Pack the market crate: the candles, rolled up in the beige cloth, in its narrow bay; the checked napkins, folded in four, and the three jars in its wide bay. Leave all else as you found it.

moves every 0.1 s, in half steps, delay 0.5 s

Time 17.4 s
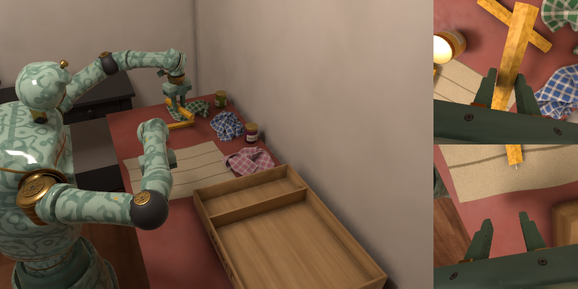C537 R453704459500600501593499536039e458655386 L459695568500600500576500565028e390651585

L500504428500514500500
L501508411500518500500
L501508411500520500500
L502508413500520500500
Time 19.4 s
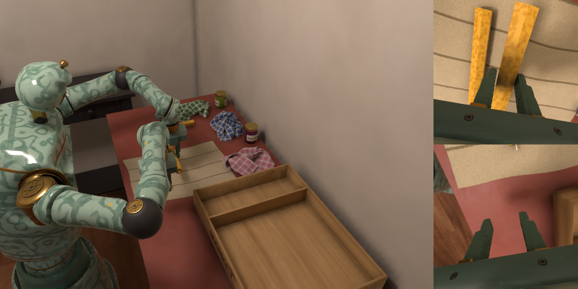C537 R454703456500600500593500536039e457654384 L457715508500600501593500536028e411658563

L500514500499498498500
L501528502499496498500
L500530500
L500526500500498500500
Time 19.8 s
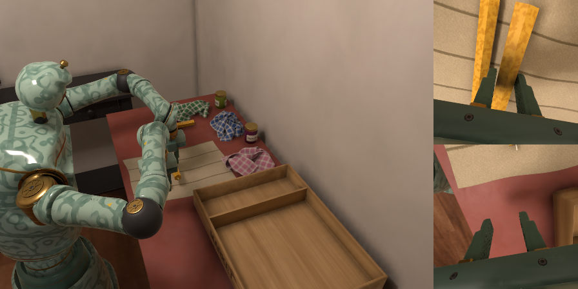C537 R454703456500600500593500536039e457654384 L456717507500600500593500536028e411659563

L500522500
L498520501
L497512499
hold
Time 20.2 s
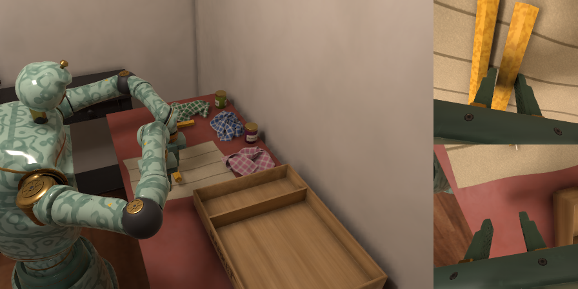C537 R454703456500600500593500536039e457654384 L457722507500600500593500537028e411662563

hold
L500498500500500500510
L500498500500500500505
hold
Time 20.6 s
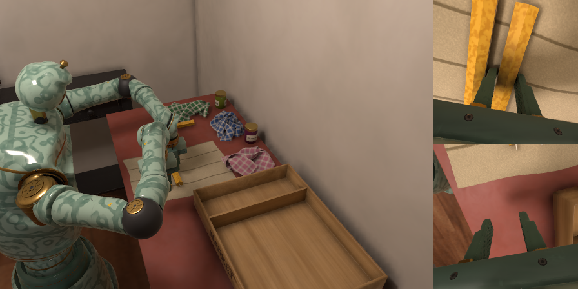C537 R454703456500600500593500536039e457654384 L457726507500600500593500538028e412665563

hold
hold
hold
L498482501
L498464501
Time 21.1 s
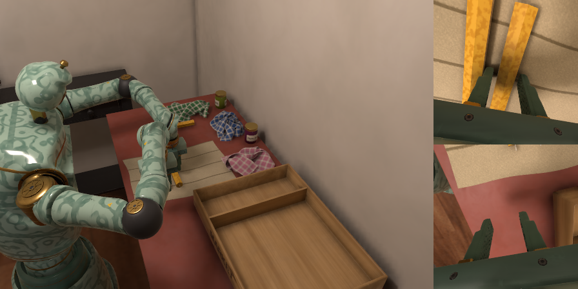C537 R454703456500600500593500536039e457654384 L457726507500600500593500538033e412665563

L500454500
L499454503
L501444522500492500500
L503430545500482500500
L504422558500478500500
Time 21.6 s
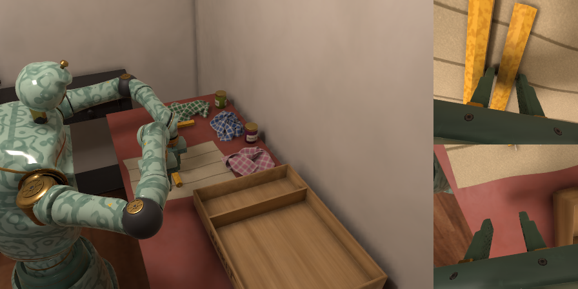C537 R454703456500600500593500536039e457654384 L457723507500600500593500538033e411663563

L502428555501480502500
L500456535501488502500
L500482512
hold
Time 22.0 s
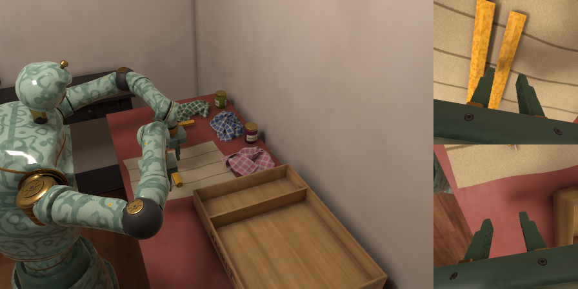C537 R454704456500600500593500536039e457654384 L457711512501600500590499543033e409655565

hold
L494498522500486500517
L491496544500472500500
L491496556500466500500
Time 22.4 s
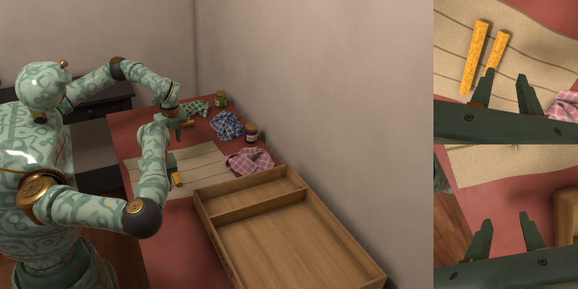C537 R454703456500600500593500536039e457654384 L458701519500600500586500551033e405649568

L493496555500466500500
L493496555500464500500
L492494553500464500500
L492494553500466500500
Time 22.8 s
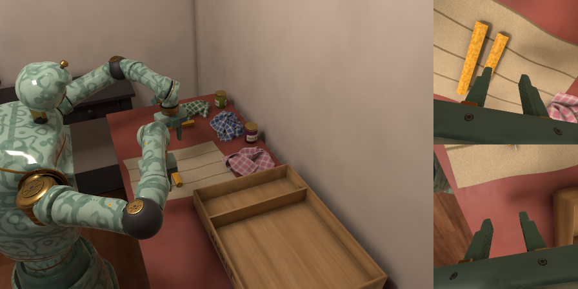C537 R454703456500600500593500536039e457654384 L457701524500600500581500559050e403648571

L492494553500466500500
L493494555500466500500
L493494555500466500500
L492496553500466500500
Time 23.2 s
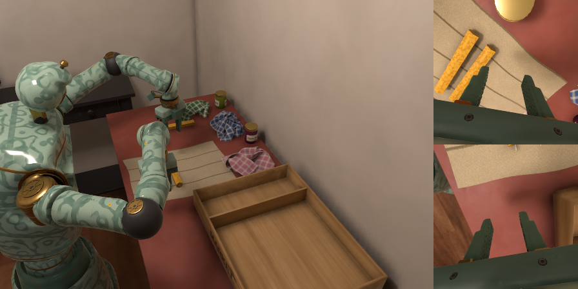C537 R454703456500600500593500536039e457654384 L456700534500600500565500576050e399647576

L490496554501464502500
L492494553501466502500
L493494555500466500500
L493494555502466499500
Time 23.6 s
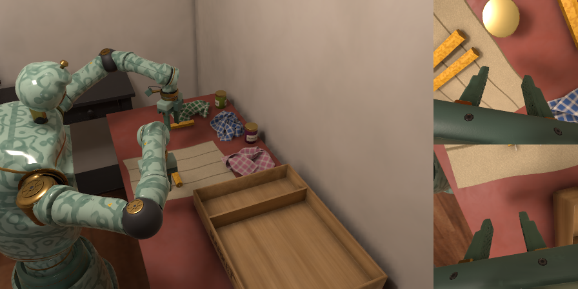C537 R454703456500600500593500536039e457654384 L455699545500600500545500589050e393645581

L491494556502464499500
L492494553500464500500
L492500553500466500500
L492522553500466500500
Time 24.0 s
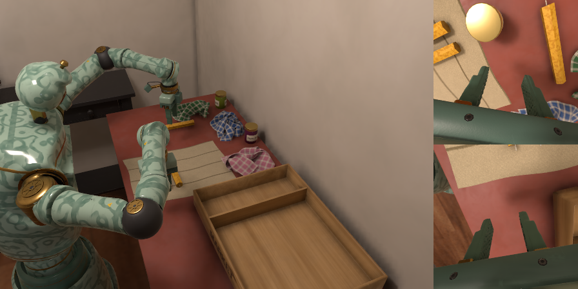C537 R454703456500600500593500536039e457654384 L453698558500600499518501598050e387644585

L494544552500464500500
L493558555500464500500
L495554551500466500500
L496534533500478500500
